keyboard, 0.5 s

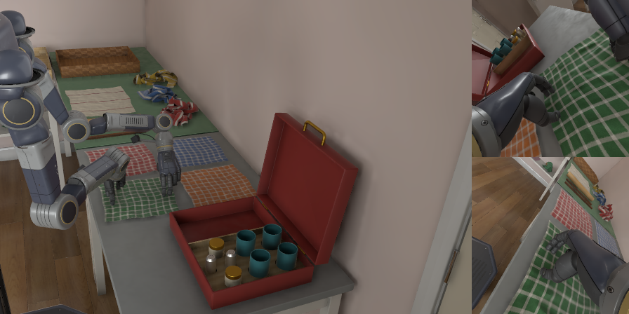R -386 932 1411, 0 100 0, -33 0 94, 42, tips 15 18 125, 24 75 125, 6 75 125, -10 40 66, -21 39 60. L -207 927 1474, 0 100 0, -33 0 94, 42, tips 15 -18 124, 24 -75 125, 7 -75 125, -10 -40 66, -22 -39 60. Base. Camera 952, 3 47 88, 100 -5 0

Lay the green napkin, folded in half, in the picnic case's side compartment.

R> f4 L> f8 x1
